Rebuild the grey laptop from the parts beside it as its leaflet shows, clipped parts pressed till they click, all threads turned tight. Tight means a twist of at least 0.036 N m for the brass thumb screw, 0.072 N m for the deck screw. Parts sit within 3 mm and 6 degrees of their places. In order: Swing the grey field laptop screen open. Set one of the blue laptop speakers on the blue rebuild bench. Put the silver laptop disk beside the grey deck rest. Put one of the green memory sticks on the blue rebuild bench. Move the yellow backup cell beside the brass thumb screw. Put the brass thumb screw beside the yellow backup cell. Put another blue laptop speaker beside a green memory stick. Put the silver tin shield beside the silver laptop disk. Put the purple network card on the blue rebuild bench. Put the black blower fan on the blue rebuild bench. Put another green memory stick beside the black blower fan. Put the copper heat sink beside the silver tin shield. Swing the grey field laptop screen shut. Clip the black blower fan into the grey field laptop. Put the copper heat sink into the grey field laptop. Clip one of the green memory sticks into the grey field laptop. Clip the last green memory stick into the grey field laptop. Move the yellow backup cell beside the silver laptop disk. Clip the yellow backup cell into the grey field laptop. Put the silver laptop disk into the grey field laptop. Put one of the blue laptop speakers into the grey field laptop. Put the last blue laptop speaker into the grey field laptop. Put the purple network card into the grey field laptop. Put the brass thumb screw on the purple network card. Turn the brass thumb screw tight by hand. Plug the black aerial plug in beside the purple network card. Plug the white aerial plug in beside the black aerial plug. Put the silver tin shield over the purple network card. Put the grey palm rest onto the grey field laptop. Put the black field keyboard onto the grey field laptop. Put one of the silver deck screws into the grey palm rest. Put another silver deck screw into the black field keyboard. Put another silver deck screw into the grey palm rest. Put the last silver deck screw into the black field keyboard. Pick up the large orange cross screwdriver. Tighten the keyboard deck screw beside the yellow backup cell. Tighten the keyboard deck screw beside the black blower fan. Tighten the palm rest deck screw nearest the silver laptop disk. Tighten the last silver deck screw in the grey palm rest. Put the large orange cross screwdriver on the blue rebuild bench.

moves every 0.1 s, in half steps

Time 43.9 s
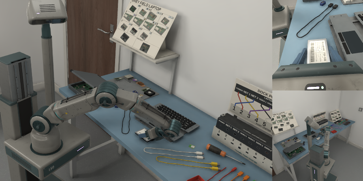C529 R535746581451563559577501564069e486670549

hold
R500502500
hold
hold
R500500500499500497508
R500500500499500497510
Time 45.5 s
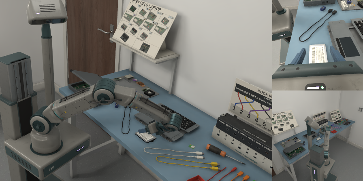C529 R535736583452564559576498564077e482664550

R483460571504488472500
R477484597505482462500
R472500615505476455500
R472506622502474451500
R471508624502474451500
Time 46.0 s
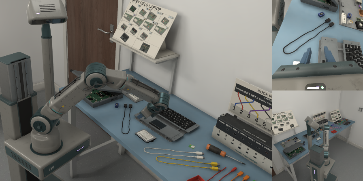C529 R529732608466577555558472576040e470650561

R471508624500474452500
R471506624499472453500
R471506626497470452500
R471508624494470453500
R470506623493470455500
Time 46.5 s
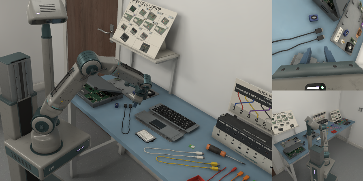C529 R522734642488588547519456588040e461643574

R471504624492470457500
R471504624492472461500
R470504623492476466500
R470506623492480470500
R470506623492482473500
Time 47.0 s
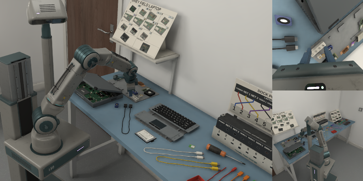C529 R514735675509592539482463591040e456644592

R469506625491482475500
R469506625490482476500
R469506625490482476500
R470506623489482475500
R470504623489482475500
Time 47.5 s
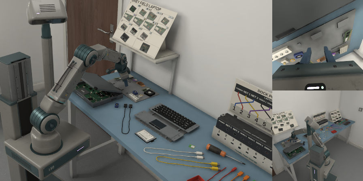C529 R506737709523591534459477588040e451653617

R470504623489482475500
R472506619488482477500
R475510610488484480500
R479514594492488482500
R486514561493492487500
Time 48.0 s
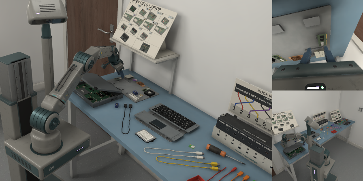C529 R499739739535589529443496582040e445674641

R491510532497496494500
R499506511499498497500
hold
R500500500
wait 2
R499506497500498500500
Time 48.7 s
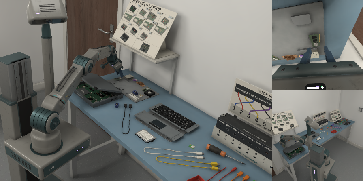C529 R498741743538588528441500581040e444680645

R500514496499498497500
R500520496499498497500
R497520496498498499500
R500516496498498499500
R499510497
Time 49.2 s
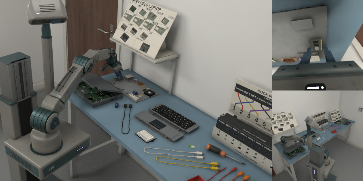C529 R498745742538588527440501580040e443679645

R498504499
hold
hold
R500500500500500500480
hold
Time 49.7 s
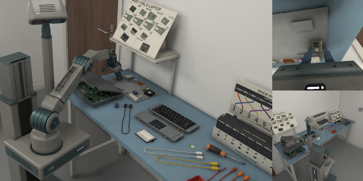C529 R497746742538588528440502580029e443679645

hold
hold
R500498500
R500486500
R500478500
R501480498
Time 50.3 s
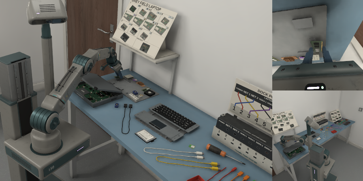C529 R497743742538588528440501580029e443679645

hold
R498500499
hold
R498498499
R502490492500504500500
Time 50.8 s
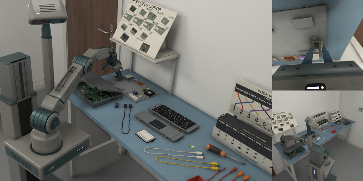C529 R497742742539588527440502580029e443678645

R505480480500512500500
R509470448500530500500
R513466416499548497500
R515466387497562496500
R518472370496572495500
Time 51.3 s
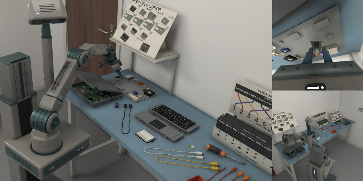C529 R501735722548587511475502597029e438666639

R519474359497578494500
R518474358497580494500
R515472359494578494500
R514474361493578496500
R511474362493578496500
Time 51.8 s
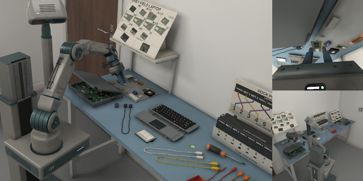C529 R505728685547584473545504589029e431654631

R509476363493578496500
R501482363493576496500
R489492365495574497500
R476506367497572498500e494478474
R465516370497570496500
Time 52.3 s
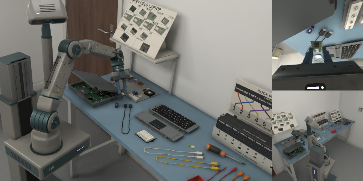C529 R503726649521582446591504541029e431648623

R459522373496568495500
R460526376496566495500
R467530396496556495500
R472536423497542498500
R483546453498526499500
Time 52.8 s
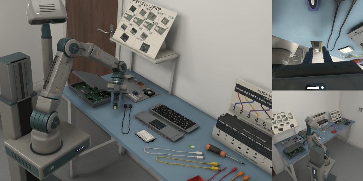C529 R494734622496580440600500493029e431643616

R494552478498512499500
R498554495
R499550502
R500540500
R500528500
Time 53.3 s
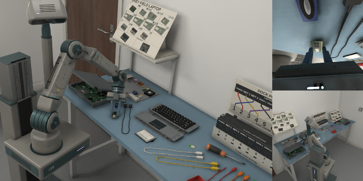C529 R493746621495579439600500491029e434647621

R500516500
R500510500
hold
hold
R500506500502500501508
R500502500502500501510
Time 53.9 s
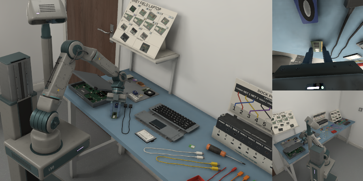C529 R493747621494579439600500490037e434648622

R500500500502500501508
hold
hold
hold
R500494500
R500484500
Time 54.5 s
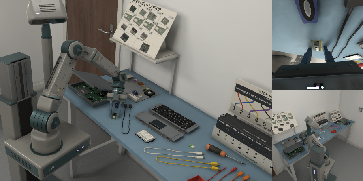C529 R493746621494579439600500490037e434648621

R500462500
R503446504503500499500
R513440519509502496500
R524446539517504494493
R541464569528506491500
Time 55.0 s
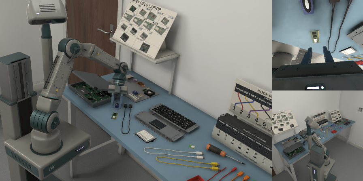C529 R496734625496584445599498489030e432643616

R557486594539508488500
R568500612545510486500
R572504616549512486500
R575504620552512486500
R574502622554512487500
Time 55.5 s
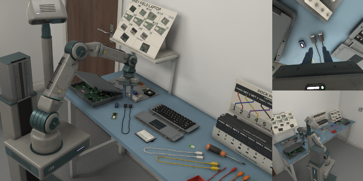C529 R513732653503598482597493478030e441648618

R574500622553512488500
R573500619552512490500
R570504613551512492500
R560508601545510493500e542536512
R545522571535508495500
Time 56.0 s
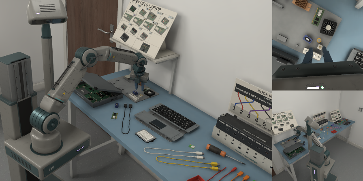C529 R532733683512596525594498466030e453657621

R527534545523506497500
R512534520
R503526506
R500514500
hold
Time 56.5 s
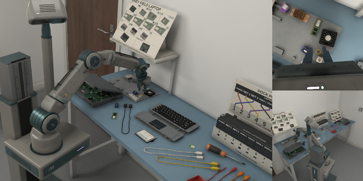C529 R535740689514593534593500463030e457661622

hold
hold
R499512497
R500524496
R502532497
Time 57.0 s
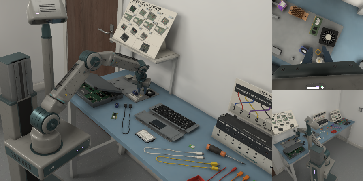C529 R535743689514593534593500463030e457661622

R500532496501502498500
R500526496
R499516497
hold
R500512500499500502485
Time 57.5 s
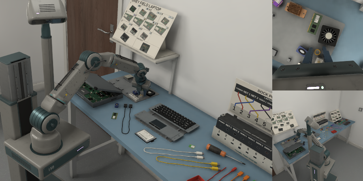C529 R535747688515593535593499462030e457662623

hold
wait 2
R500510500
R501504498499500502495
R499494493499498502500
R501478473499496502500
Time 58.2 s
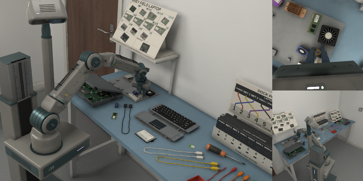C529 R535747688514593534593500463019e458662622

R505462450501494503500
R508468424501494503500
R510486409500496500500
R508510420
R506526441498502499500
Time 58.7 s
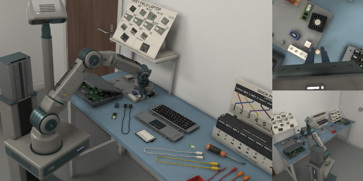C529 R537742669512593535594500466019e458653611

R504532468
R501524489
R501514498
R500508500
hold
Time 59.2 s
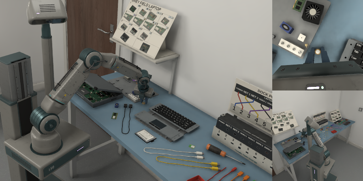C529 R538747665513593534594500465019e459654610

R500502500501500498500
hold
R498500499
hold
hold
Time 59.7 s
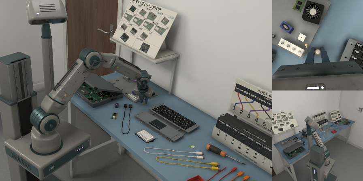C529 R538748665514593535594499465019e459653610

R500504500
R500508500
R500510500
R500500500
hold
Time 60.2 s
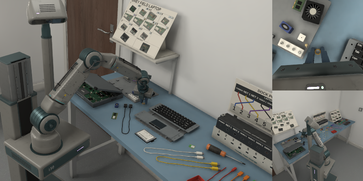C529 R538748665514593535594499465019e459654610

hold
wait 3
R501500498500500500508
hold
R498500499500500500510
R498500499500500500508
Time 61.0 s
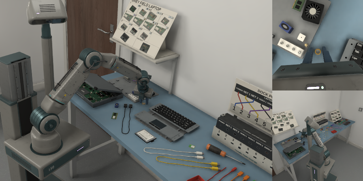C529 R538748665514593535594499465029e459654610

hold
R500500500
hold
R500496500
R500490500
R500478500498498499500
R499470502497492498489
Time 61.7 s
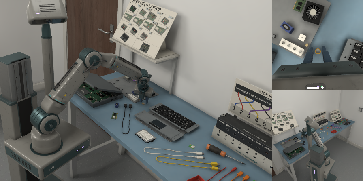C529 R538746665514593534594499466027e458653610

R495470504492476493500
R494478506486458488500
R491488508480440486500
R491498511477428485500
R491504511475422484500
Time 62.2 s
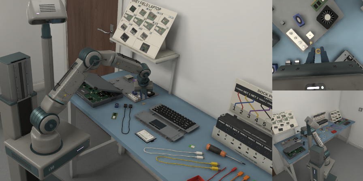C529 R536741667510596526599487509016e459654611

R490506510476418486500
R490504510476418489500
R491504508477418492500
R490506510480424495500
R492508507483432497500
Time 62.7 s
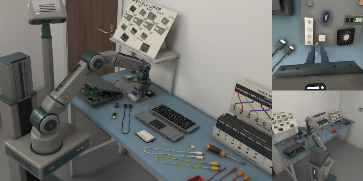C529 R534742670505599510564489576016e462659615

R495510504488450500500
R496510503493472501500
R499508502496488500500
hold
hold
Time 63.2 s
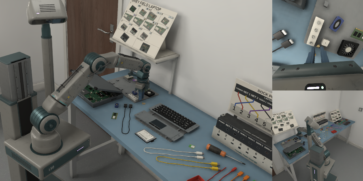C529 R533745671503600504542495591016e464662616

hold
R499498502502500501500
R499500502502498501500
R499500502
hold
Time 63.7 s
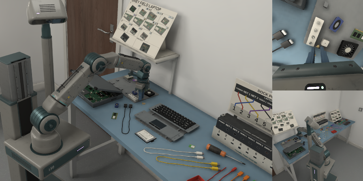C529 R533745671503600505542495591016e464662616

R499502502
R500506500
R500510500
R500512500
R500510500
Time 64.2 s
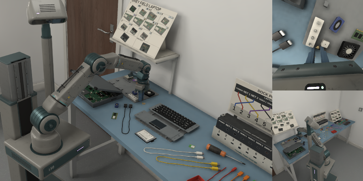C529 R533747671503600505542495591016e465663616

R498506499
hold
hold
hold
R500500500500500500493
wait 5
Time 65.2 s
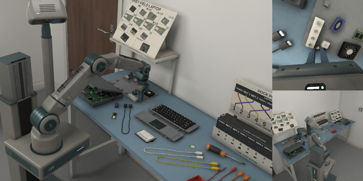C529 R533747671503600505542495591012e465663617

hold
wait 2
R501494498
R501490498
R500488500
R500488500
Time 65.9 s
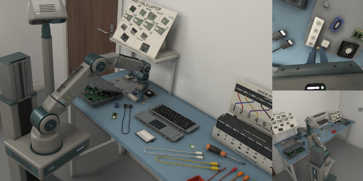C529 R533745671503600505542495591012e465662616

hold
R500496500
hold
hold
R501500494
R504498489500498500500
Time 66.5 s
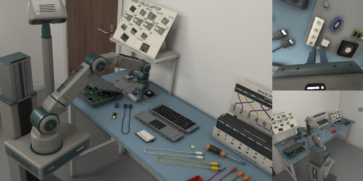C529 R533745671503600505542495591012e464662616

R508496482500492500500
R507494476500482500500
R503494470500462500500
R500494468498442499500
R497496469497426496500
